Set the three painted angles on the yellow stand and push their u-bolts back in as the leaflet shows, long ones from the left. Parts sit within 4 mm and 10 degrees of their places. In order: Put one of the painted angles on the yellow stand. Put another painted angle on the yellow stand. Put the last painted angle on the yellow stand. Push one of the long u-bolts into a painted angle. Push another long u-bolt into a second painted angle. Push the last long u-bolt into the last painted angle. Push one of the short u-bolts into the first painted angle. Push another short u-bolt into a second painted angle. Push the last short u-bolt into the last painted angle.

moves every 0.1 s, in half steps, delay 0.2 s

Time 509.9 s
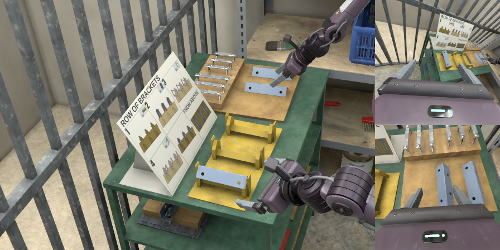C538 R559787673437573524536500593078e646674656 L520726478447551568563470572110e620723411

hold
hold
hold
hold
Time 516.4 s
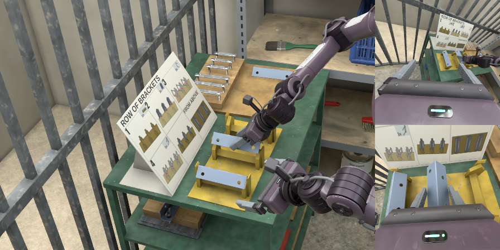C538 R516788588438573528541500591056e608726639 L520726478447551568563470572110e620724411

R504498502
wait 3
R503508503501502502500
R503518503
R501522502500500500500
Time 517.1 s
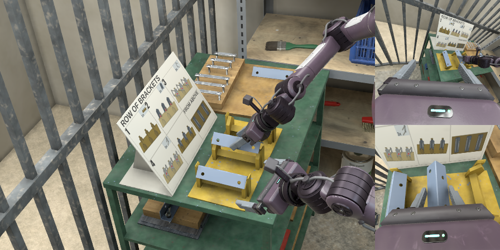C538 R516788588438573528541500591056e608726639 L520726478447551568563470572110e620724411

R502522499
R503520500
R503516500500500500522
R503510500
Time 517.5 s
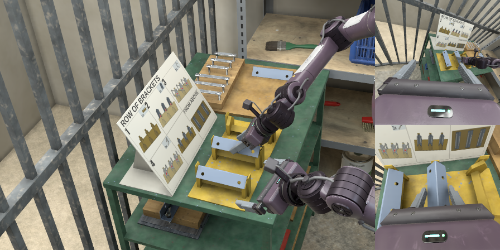C538 R516793589438573529542500591056e606725638 L520726478447551568562469572110e620724411

hold
hold
hold
hold
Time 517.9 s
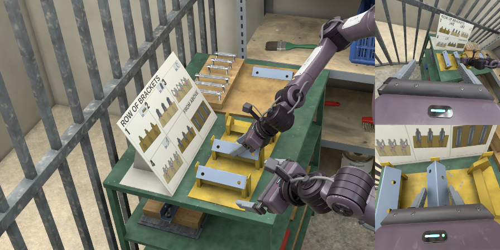C538 R516795589438573529541500591056e605725638 L520726478447551568563470572110e620724411

hold
hold
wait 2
R503480503
R504458502
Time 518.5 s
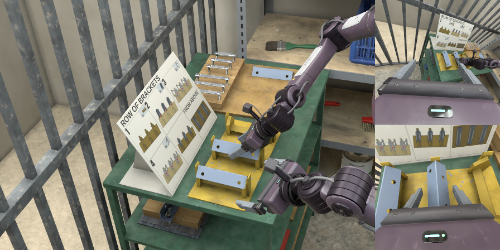C538 R516795588438573529542500591078e605725638 L520726478447551568563470572110e620724411

R504432502
R507416508
R517428535
R531452563
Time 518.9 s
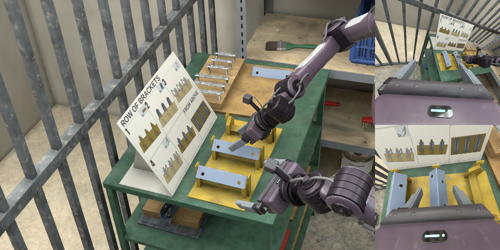C538 R516784589438573528541500591078e608726639 L520726478447551568563469572110e620724411

R539480582501498502500
R544498594
R546506600e567420553
R546508597498498501500
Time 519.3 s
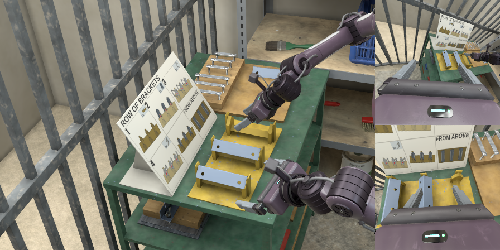C538 R523776603438573528541499591078e621724643 L520726478447551568563469572110e620724411

R548506593
R549506595
R548506596500498500500
R546506597
